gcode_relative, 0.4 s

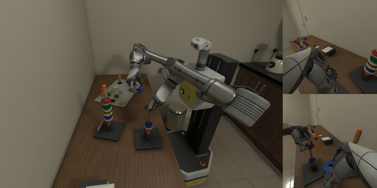R 517 86 263, -31 39 -87, 78 63 0, 25, tips 15 21 122, 17 77 123, 7 48 68, -12 47 60. L 500 248 255, 42 -27 -87, -56 -83 -1, 27, tips 15 -21 122, 17 -80 124, 7 -48 68, -11 -47 60. Base. Camera 690 834 710, -21 -83 -52, -97 23 2

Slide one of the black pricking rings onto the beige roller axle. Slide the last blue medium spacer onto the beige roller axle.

T1 G91 G1 X0.0 Y0.0 Z0.0 A0.0 B0.0 C0.0 S9.9
T2 G91 G1 X-0.1 Y0.1 Z-67.2 A0.0 B0.0 C0.0 S12.2
